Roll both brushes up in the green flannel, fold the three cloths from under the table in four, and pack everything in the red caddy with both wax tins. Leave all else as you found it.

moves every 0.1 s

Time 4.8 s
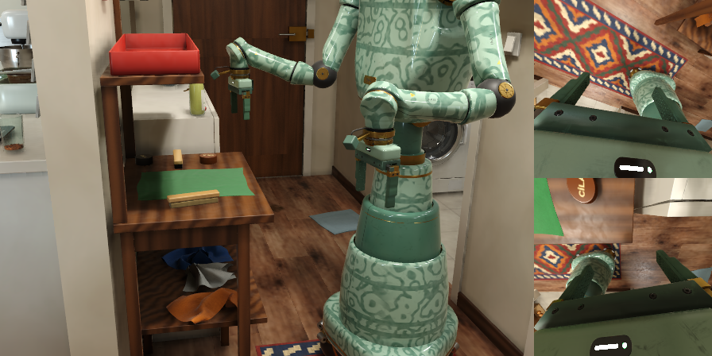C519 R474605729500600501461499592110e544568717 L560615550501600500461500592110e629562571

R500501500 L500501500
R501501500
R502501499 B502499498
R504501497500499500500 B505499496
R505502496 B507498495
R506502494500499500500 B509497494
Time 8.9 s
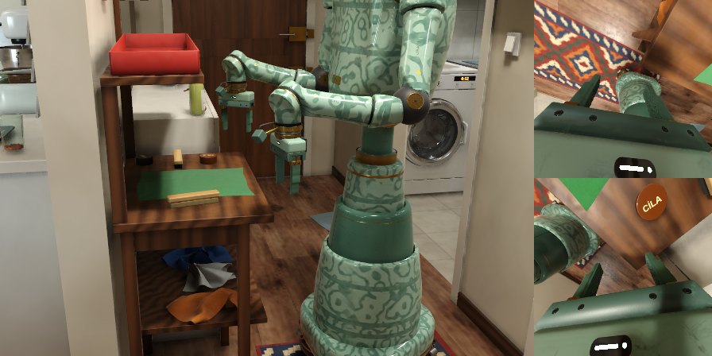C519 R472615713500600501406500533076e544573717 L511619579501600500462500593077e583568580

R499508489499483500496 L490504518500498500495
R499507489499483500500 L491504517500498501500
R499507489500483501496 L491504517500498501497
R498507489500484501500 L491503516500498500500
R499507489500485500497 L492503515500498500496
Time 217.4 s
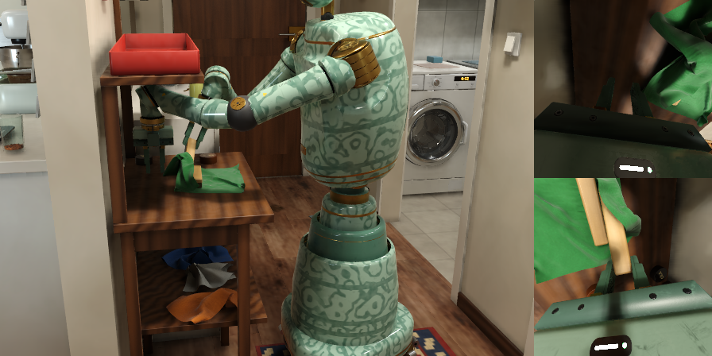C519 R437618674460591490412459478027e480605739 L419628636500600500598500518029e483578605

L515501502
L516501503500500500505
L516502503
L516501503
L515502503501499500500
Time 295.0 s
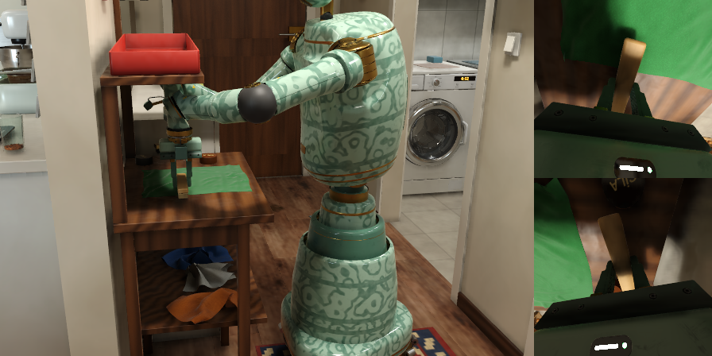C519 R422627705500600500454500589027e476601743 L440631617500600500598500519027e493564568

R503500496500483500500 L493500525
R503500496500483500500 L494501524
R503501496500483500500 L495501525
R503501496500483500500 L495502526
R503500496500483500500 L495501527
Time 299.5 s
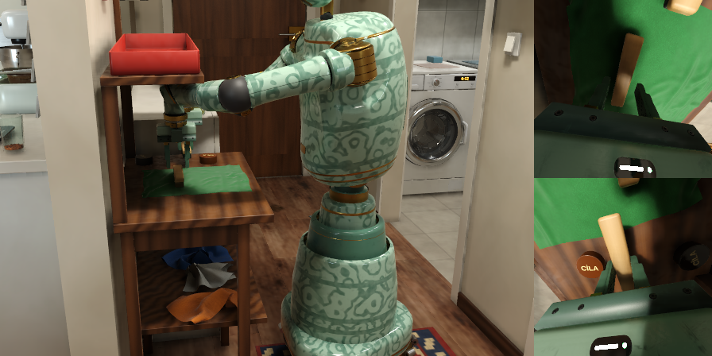C519 R431627696500600500402500481027e475599747 L432628649500600500598500520044e480564596

R508502480 L495499471e504494481
R509503475 L494500464
R510503473 L493499461
R510503472 L492500463
R510503471 L490501466
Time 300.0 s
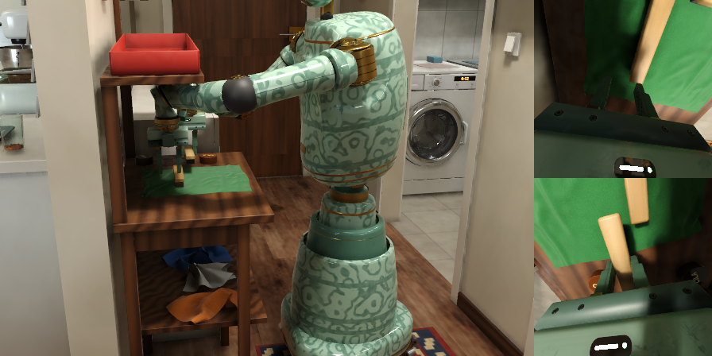C519 R435628684500600500402500481027e475600738 L428628632500600500598500519041e483563586

R510504470499500500500 L489502468499499500497
R510505468 L488502468
R510505466 L488502470
R510505466 L489502474
R509505469 L492502481
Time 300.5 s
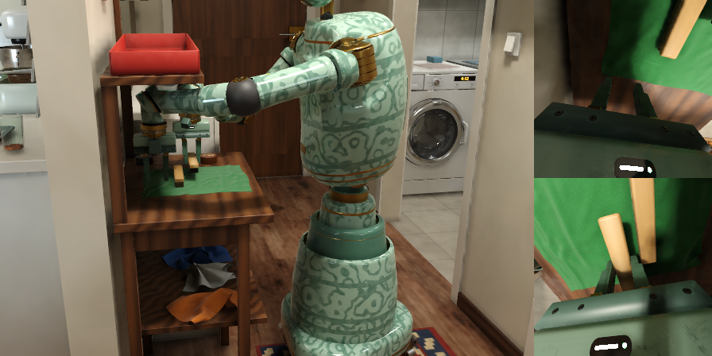C519 R440630667500600500402500481027e477602723 L422628616500600500598500519038e485563582

R508505473 L495501489
R507505478 L498501495500500501497
R505505484e502498487 L499500498500500501497
R503504489 L500500500500500500500
R502504492 L500500501
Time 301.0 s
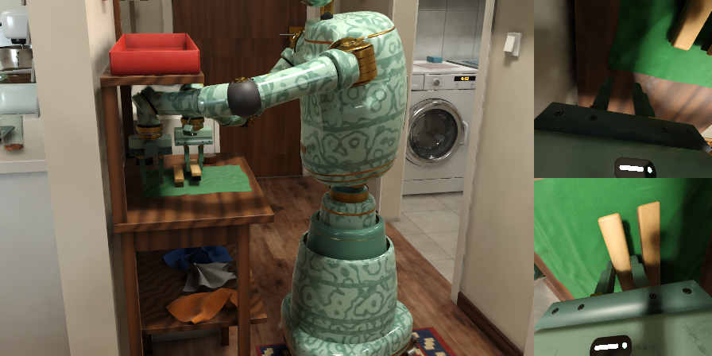C519 R442633656500600500402500481027e479601714 L421628613500600500598500519035e485564581

R502504494
R502504495
R501504496
R501504497
R500503499
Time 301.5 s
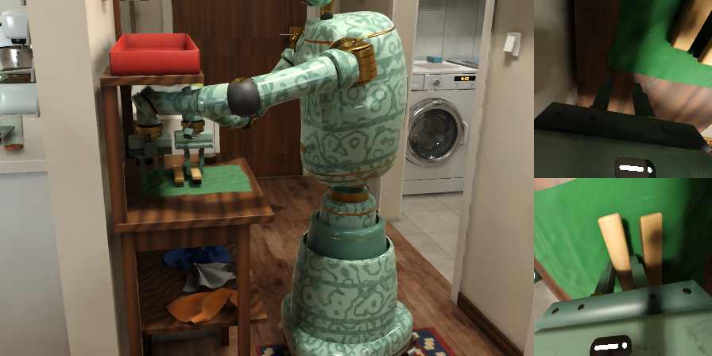C519 R443635654500600500402500481027e481602712 L421628613500600500598500519035e485564582

R500503499
hold
hold
hold
R500501502
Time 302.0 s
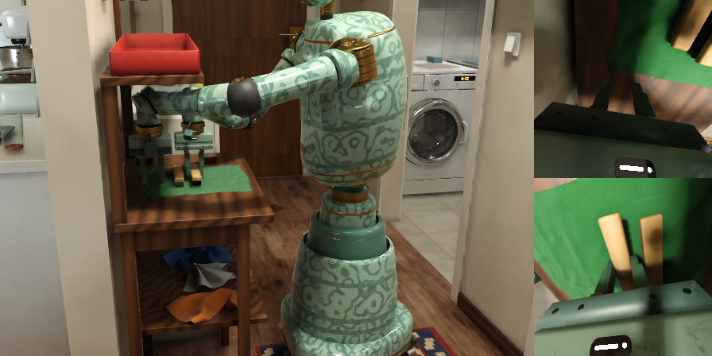C519 R443635654500600500402500481027e481602711 L421628613500600500598500519035e485564582

R500502503500501500500
R500502504
R500502504
hold
hold
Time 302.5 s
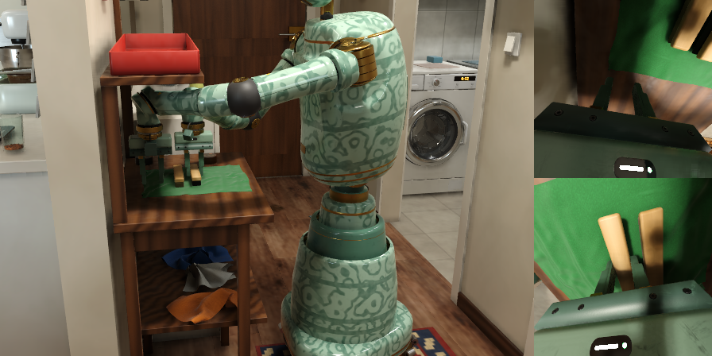C519 R443636655500600500402500482027e481603712 L421628613500600500598500519035e485564582

hold
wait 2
R500500499501500500510
R500500499501500500507
hold
R501498500
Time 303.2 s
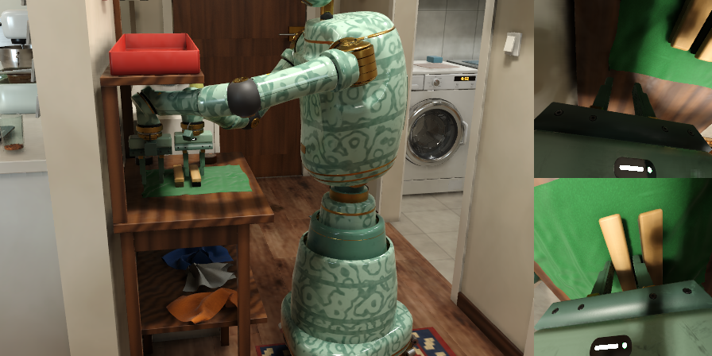C519 R443636655500600501402500481034e481603712 L421628613500600500598500519035e485564582

R501494500
R500489500
R500488500500499500528
R498490499
R495493498500500500540
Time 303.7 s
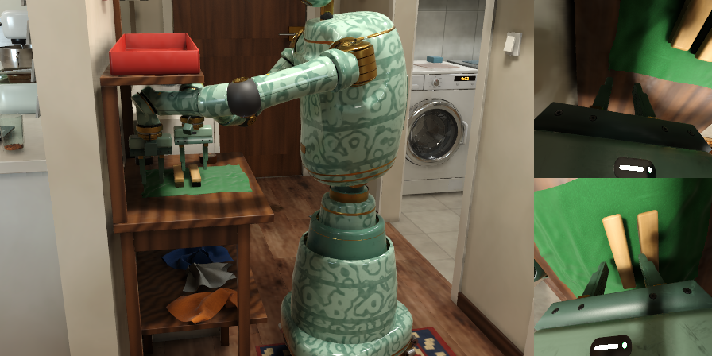C519 R442631655500600500402500481062e478600712 L421628613500600500598500519035e485564582

R490497496500500500531
R487500495500500500526
R488502496
R491504497
R495506499
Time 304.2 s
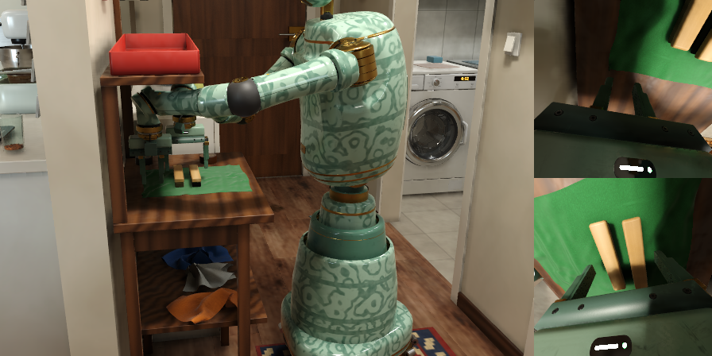C519 R437630653501600501402501481104e477597708 L421628613500600500598500519035e485564582

R498508500
R500510500
R501510500
R501509500
R501509500
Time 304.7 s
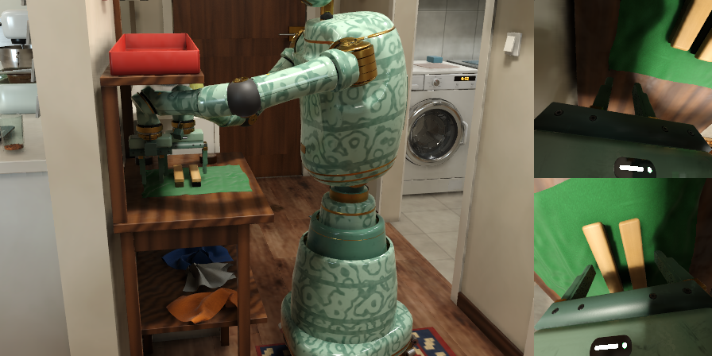C519 R436635653500600500402500481104e480599707 L421628613500600500598500519035e485564582

hold
R500503500
hold
hold
R500500500500500501496
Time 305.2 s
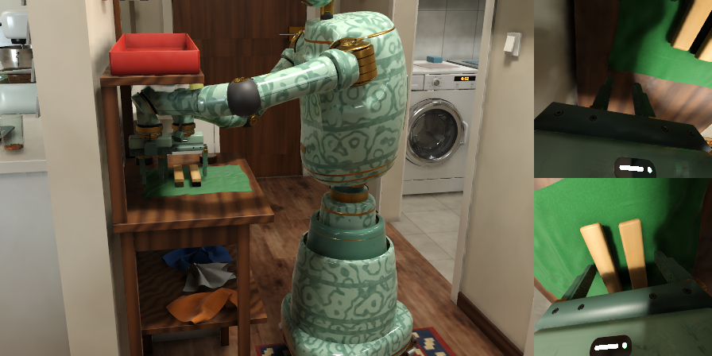C519 R436636653500600500402500481104e480600706 L421628613500600500598500519035e485564582

hold
hold
hold
R500501500500500500493
hold
R500501500500500500493
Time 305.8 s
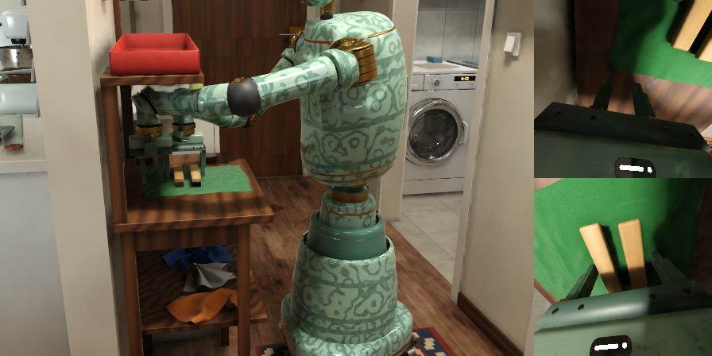C519 R436636652500600501402500481093e480600706 L421628613500600500598500519035e485564582

Re496498503
R500500500499500500492
hold
R500501500500500500492
R500501500
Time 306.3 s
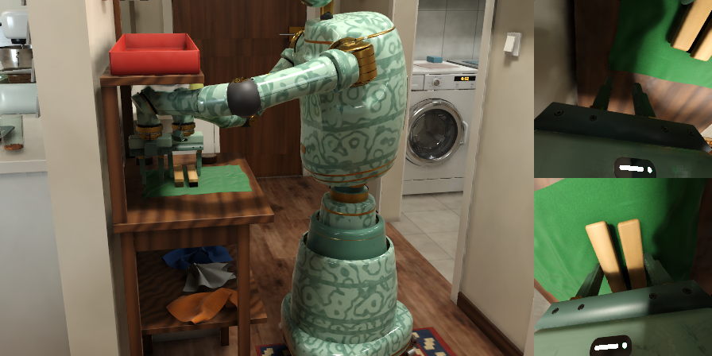C519 R436636653500600500402500481070e480600707 L421628613500600500598500519035e485564582

hold
hold
R500501501500500500494
hold
R500501500500501500495
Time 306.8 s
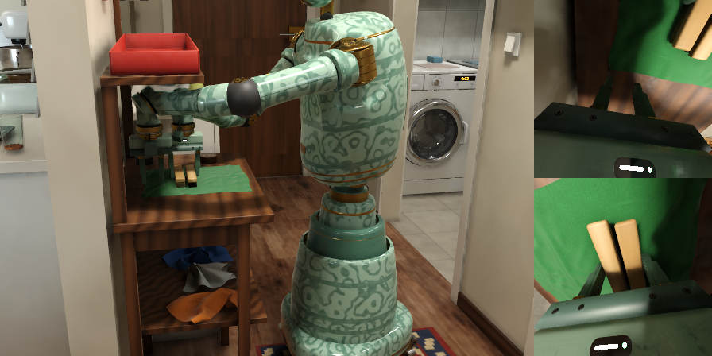C519 R436636653500600500402500481064e480599707 L421628613500600500598500519035e485564582

R500500500
R500500500
hold
R500501500
hold
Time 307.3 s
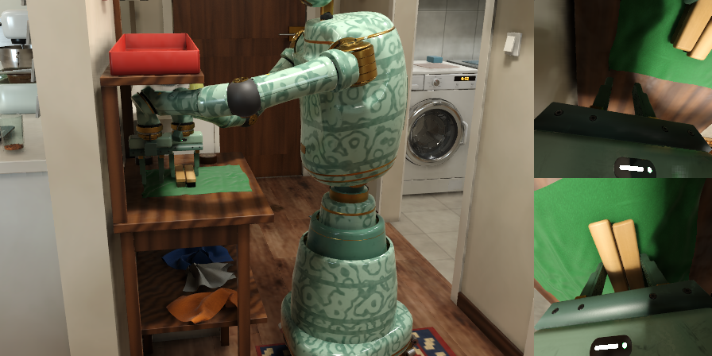C519 R435636653500600500402500482059e480599707 L421628613500600500598500519035e485564582

hold
R500501500499499500506
R500501500499499500514
R501500500
R501499500500500500503
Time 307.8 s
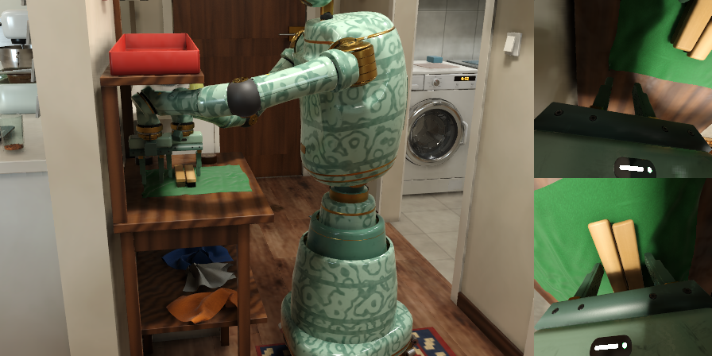C519 R435636653500600499402500481073e480599707 L421628613500600500598500519035e485564582

R501498500
R500497500
R500494500
R500491501 L500501500500501500500
R500489501
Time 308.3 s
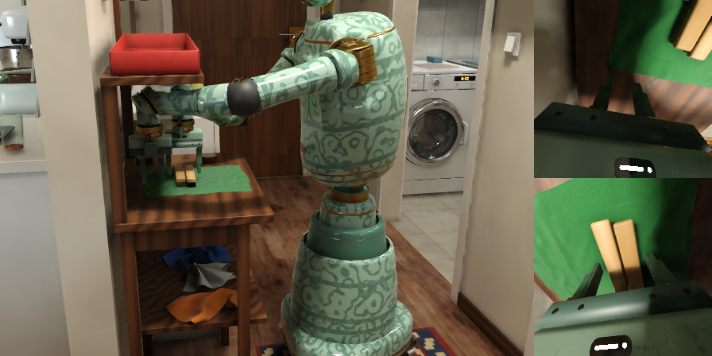C519 R435633653500600499402500481076e478598708 L421628613500600500598500519035e485564582

R500489501500500500495
R498492502 L501502500
R495496505500500500486
R488499509 L500502501
R481500512500500500491e496496500 L499502503
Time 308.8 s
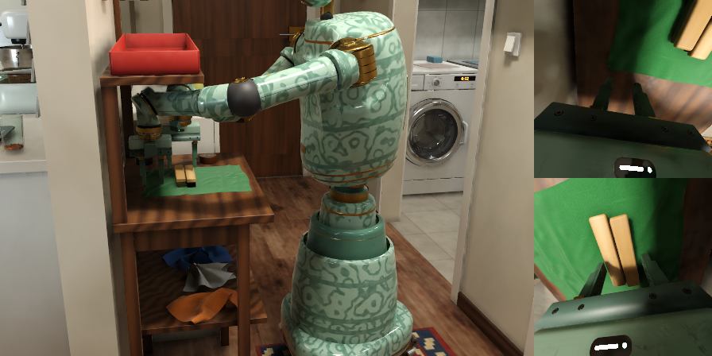C519 R433629655500600499402500481062e476596709 L421629613500600500598500519035e485564582

R476500514 L498503504
R474501516500500500492 L498503504
R474501517 L498503505
R476500516500500501497e495492497 L497504506500500501497
R479501514 L497505506
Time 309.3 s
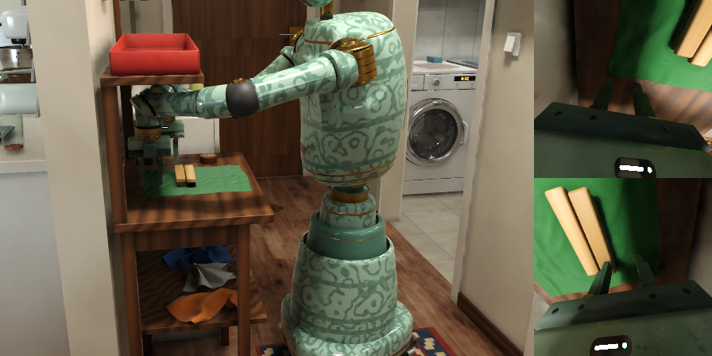C519 R421629662500600499402500481042e473593709 L420630615500600500598500519035e484565585

R482503512500500501496 L497505506500500500500
R483505512 L497505506
R484505511500500500497e498494495 L496505506
R486506510 L497505507
R488507509 L497504507
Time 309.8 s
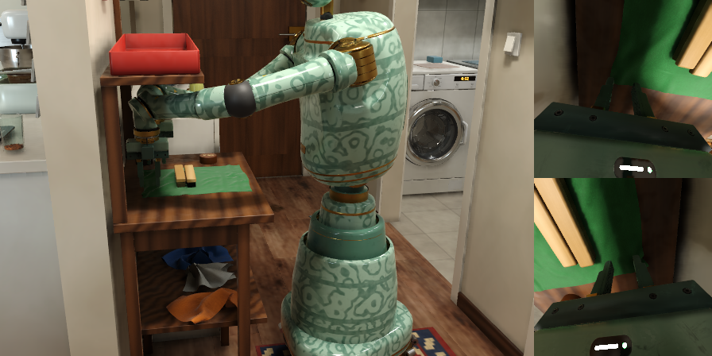C519 R411631669501600499402500481035e472589707 L417632619500600500598500519032e483566589

R488507509501500501500 L497504506
R489507508501500501496 L497504506
R492507506 L497504505
R494506505 L498503505
R496504503 L499502503
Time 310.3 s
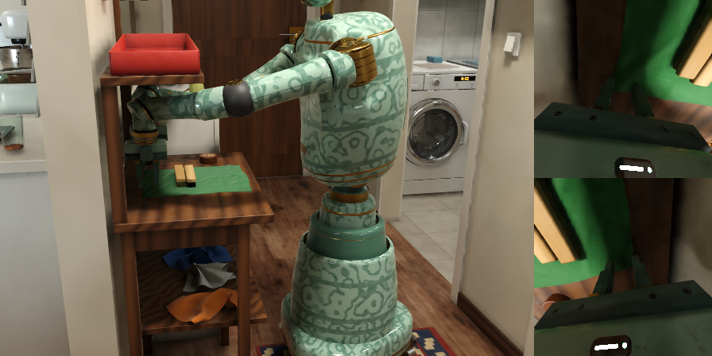C519 R406634672500600500402500481031e470587706 L416634621500600500598500519032e481567594

hold
L500501500
hold
hold
R501504500 L501504500
R501507500 L501507500
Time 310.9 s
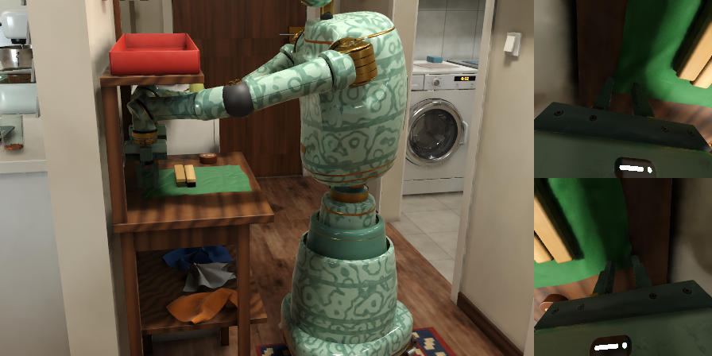C519 R406635673500600500402500481031e470587706 L416635622500600500598500519032e481567594

R501508501 L502509500
R501508501 L502508500
R502508500500501500500 L502508500
R502508500 L501508501
L501506501
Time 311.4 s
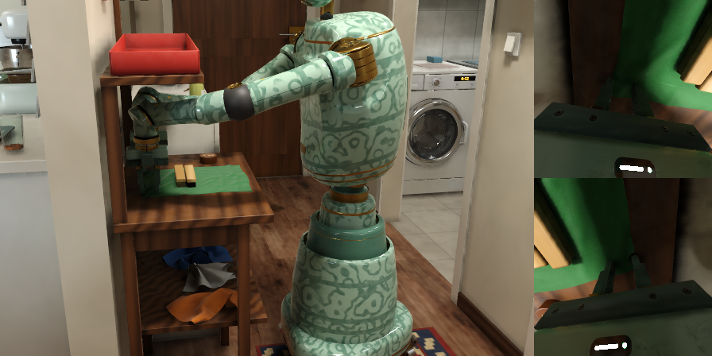C519 R406639673500600500402500481031e471588706 L416639622500600500598500519032e482569595

L500502500500500500497
R500501500 L500500499500500500509
hold
L501501500
hold
hold
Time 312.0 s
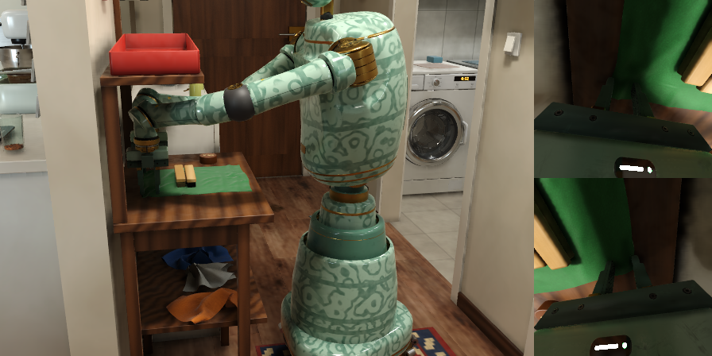C519 R406639673500600500402500481031e471588706 L416639622500600500598500519031e482569595

hold
L500501500
R500503500 L500503500
R500505500 L500504501
R501506500 L500506500
L500506500
hold
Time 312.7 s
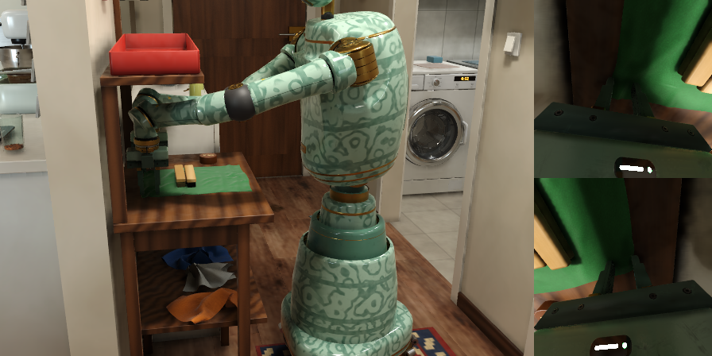C519 R406639673499600500402499481031e471588705 L416639622500600500598500519031e482570596

R501505500500500499497 L501505500500500500496
hold
R501505500500500500495 L501504500500500500496
R502505501 L502504500
R503505501500500500496 L502504500500500500496
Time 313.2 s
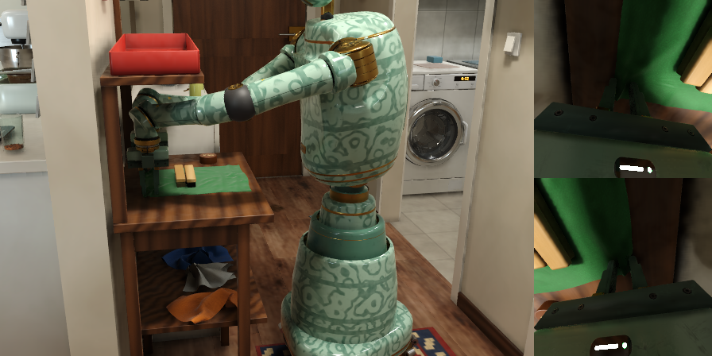C519 R406639673500600500402500481023e471588705 L417639622500600500598500518023e482570595

L503505500
R502504501500500499497 L502504501500500500497
R503505501 L503504501
R503504501500500500496 L502505500500500500496
L503505500
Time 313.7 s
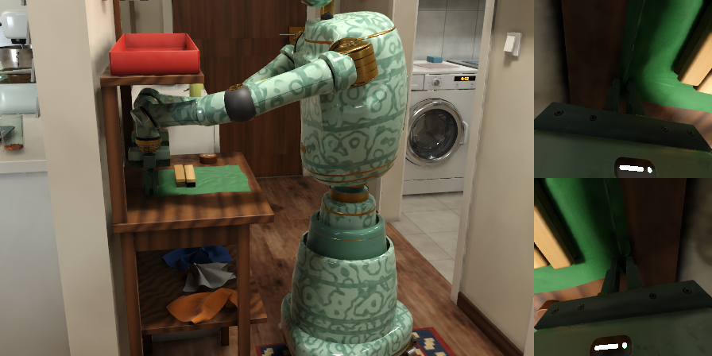C519 R407639673500600500402500481012e472590706 L417639622500600500598500518013e482570594

R502505501500500500497 L503504500500500500497
R502505500
R503505500500500499497 L502505500500499499497
R503505501
R503505501 L503505500500500500500
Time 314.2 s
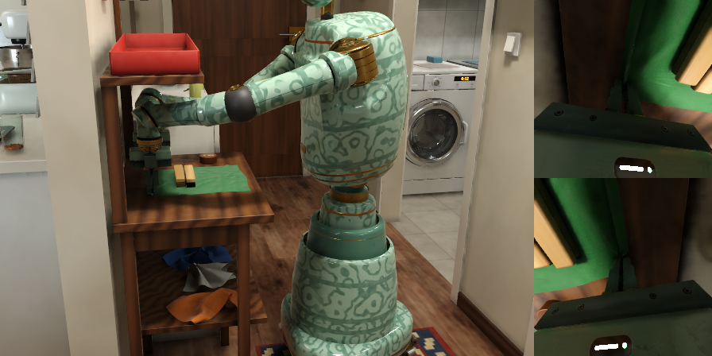C519 R408639674499600500402499481004e473591706 L418639622500600500598500519007e483570593

R503505501 L503504500
L503504500
L502505500
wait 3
R502504500
hold
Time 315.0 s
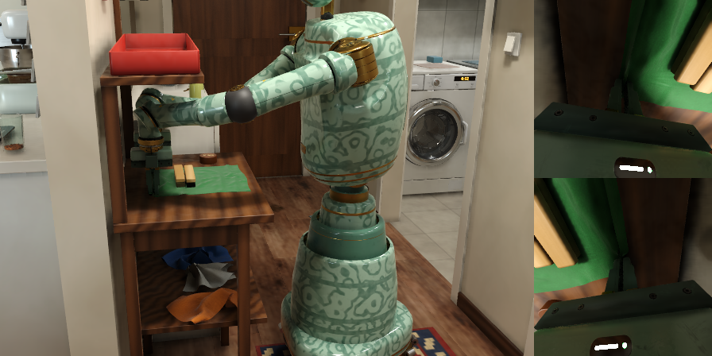C519 R409639674500600500402500481004e473591707 L419639622499600500598501519007e483570592

hold
hold
R502500501 L502500500
R504496501 L504496501
R504492501499501501500 L504491501500500501500
R505489501499501504495 L505489501500500503500
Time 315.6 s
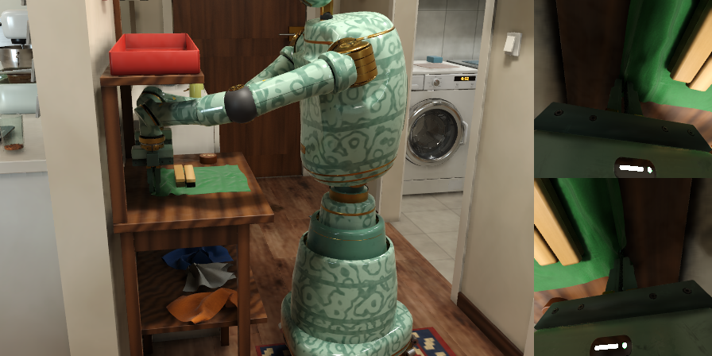C519 R410637674499600500402499481003e473593708 L420638623499600500598501519007e483569590

R506489502499500506500 L506488501500500505500
R507489501499500507500 L507489501499500506500
R508490502498500507500 L507489501498500508500
R509490502498500508500 L508490502498500508500
R510491502498500508500 L510491502499500509500
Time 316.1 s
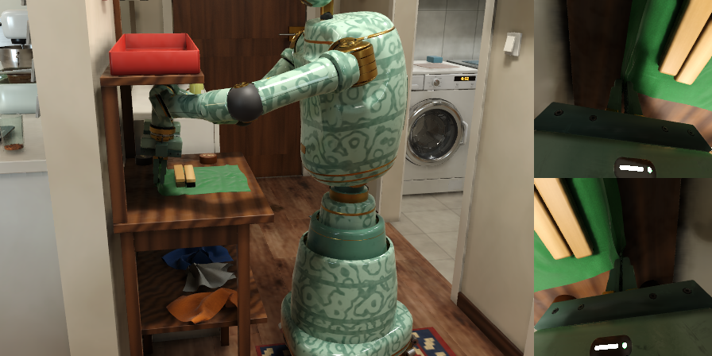C519 R413631675486599497403486482002e478601714 L423631623487599497597513518007e486566580

R510491502498500509500 L510491502499500509500
R510492502498500509500 L510492502499500509500
R510493503499501509500 L510493502498500509500
R510496503499501510500e513513511 L511496502498500510500
R510498502498500510500 L511498502498500510500
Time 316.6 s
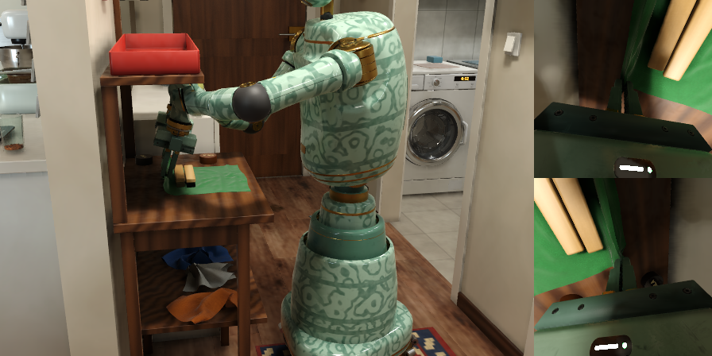C519 R418627676470595495406469483002e485608719 L428627624470595495594531518007e491565572

R511500502498500510500 L511500502498500509500
R510501503498500510500 L511501502498499509500
R510502502498500510500 L510501502498500510500
R509501502498500510500 L510501502498500510500
R509502502498501509500 L510502501498500509500
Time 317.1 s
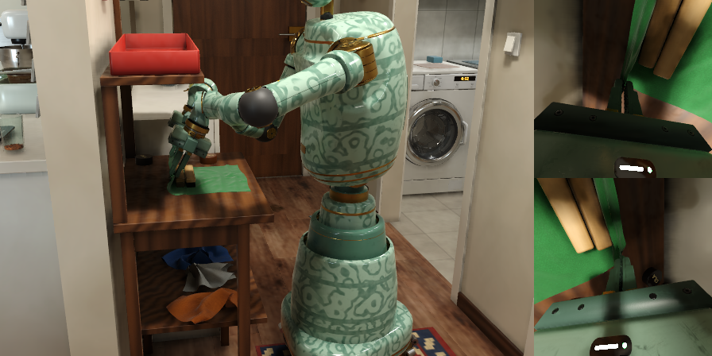C519 R424627676453588491414452484002e497616721 L433627625454588492587547517007e494567568

R508502502498501509500 L509503502498500509500
R508503502499500509500 L508503501498500509500
R507503502499500509500 L507503501498500509500
R507505502499500508500 L507504501498500508500e503504499
R506505502498501508500 L506505501499500507500e503505499
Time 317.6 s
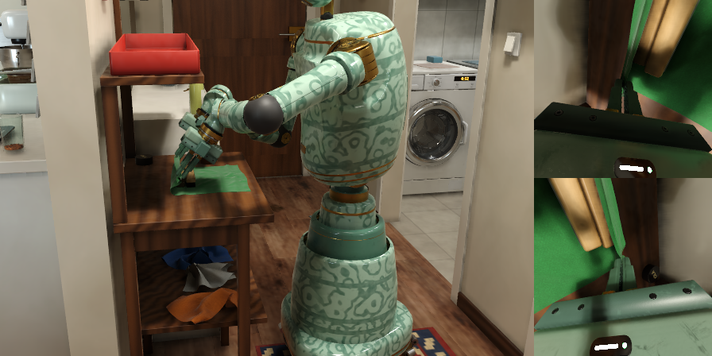C519 R427627677441580489421440485002e509621723 L437627626441580489579560515006e497571566

R505505502498501507500 L505505501499500507495e503507500
R505506501499500507500 L505506501499500507500e503508500
R504505501499500506500 L504505501499500506500
R504505501499500505500 L504505501499500505500
L503503501
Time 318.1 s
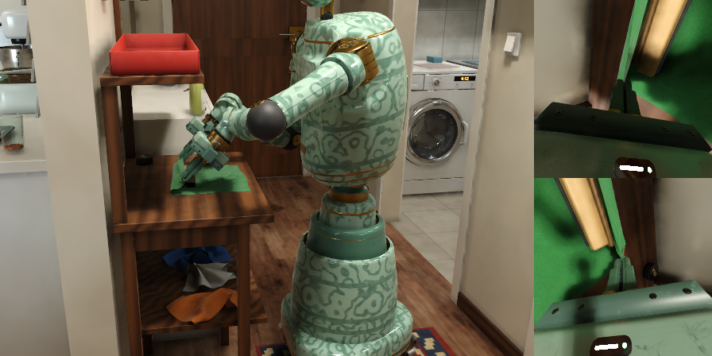C519 R430630678432572487429431487002e518624725 L439630626432573488571569514002e499574566

hold
hold
hold
R502502501500500502500 L501502500499499502500
R503502501499500503500 L503502500499499503500
